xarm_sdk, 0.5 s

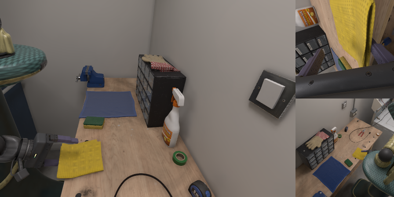R 292 -160 930, 83 26 -50, -47 -15 -87, 96. Camera 444 -609 1419, 25 84 -49, 97 -23 11
arm.set_servo_cartesian([292.3, -160.4, 930.0, -119.8, 0.2, -72.6])
arm.set_gripper_position(743)

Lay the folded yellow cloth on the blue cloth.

arm.set_servo_cartesian([292.0, -162.4, 929.6, -119.8, 0.2, -72.6])
